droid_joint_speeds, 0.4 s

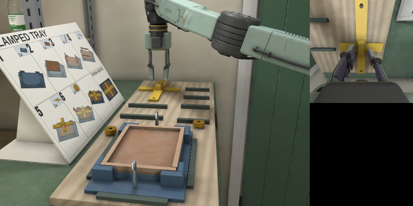R joints 28 105 89 47 79 101 35, 630 -529 78, 0 0 -100, 93 -36 0, 36. Torso joints 586. Base. Camera 839 457 326, -18 -93 -33, -98 20 -2

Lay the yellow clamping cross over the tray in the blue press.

[-0.08, -0.09, 0.02, 0.16, 0.03, -0.12, -0.09, 0.70, 0.000, 0.000, 0.000, 0.000]
